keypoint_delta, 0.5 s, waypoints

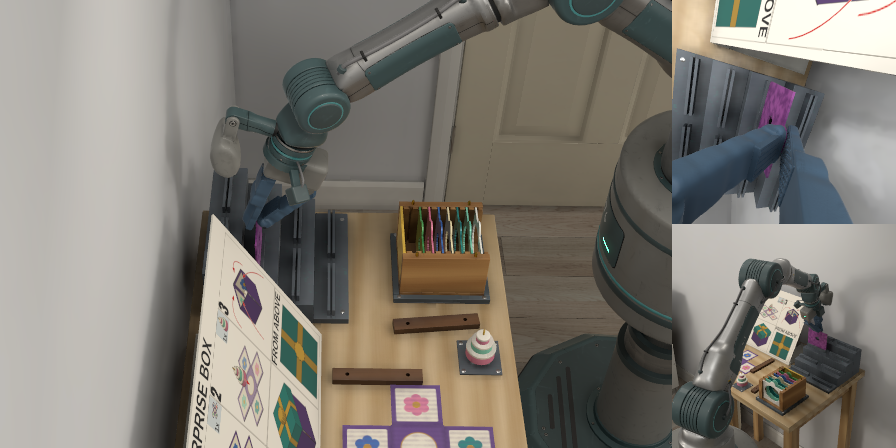R -95 1145 1117, -35 94 0, -94 -35 0, 1. Camera 2122, 2 72 69, 100 -2 0

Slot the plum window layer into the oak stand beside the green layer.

R579464520501500500509504501
